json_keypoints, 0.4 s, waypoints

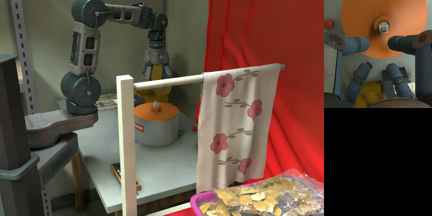R 451 -328 988, 2 -1 -100, 33 94 -1, 45, tips 0 -30 158, 34 0 157, 0 34 157, -32 0 157. Base. Camera -846 -667 1421, 90 22 -37, 24 -97 1
{"arm": {"points": [448.4, -326.3, 1108.0, 439.7, -358.4, 988.2, 461.5, -297.0, 987.9], "thumb": [0.0, -30.5, 157.7], "index": [33.5, 0.0, 157.4], "middle": [0.0, 33.7, 157.4], "ring": [-32.2, 0.0, 157.2]}, "base": [0.0, 0.0, 0.000]}

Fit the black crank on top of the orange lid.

{"arm": {"points": [540.8, -319.5, 1112.0, 541.0, -346.1, 992.7, 556.4, -301.6, 992.1], "thumb": [0.0, -20.0, 153.5], "index": [16.2, 0.0, 151.3], "middle": [0.0, 16.8, 151.3], "ring": [-17.2, 0.0, 151.1]}, "base": [0.1, 0.0, 0.000]}
